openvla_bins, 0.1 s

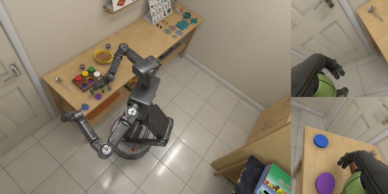R -425 -37 1713, -19 52 84, -95 12 -29, 74, tips 15 3 124, 24 91 125, 6 91 125, -10 41 66, -21 39 60. L -565 169 1438, -17 52 84, 89 45 -10, 26, tips 15 -26 125, 24 -67 126, 6 -67 126, -10 -40 66, -21 -39 60. Base. Camera 1551, 18 -52 -83

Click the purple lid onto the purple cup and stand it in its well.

127 133 135 128 128 128 194 128 128 128 128 128 128 128 128 128 128 128 128 128 128 128 128 128 128 128 128 128 70 128 128 128 128 128 128 128 128 128 128 128 128 128 128 128 128 128 128
